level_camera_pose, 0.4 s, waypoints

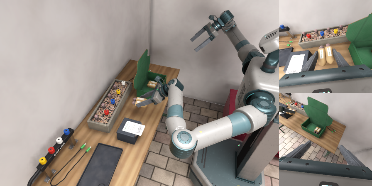R 385 663 1272, -67 74 2, -2 -5 100, 128. L -3 835 872, -73 64 24, 31 0 95, 64. Base. Camera 1769, -1 66 75, 100 1 0
R596666568433574502498495600128 L499709468427564524531500595064 B500500500

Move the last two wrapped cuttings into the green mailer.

L515710507429565526535500594061
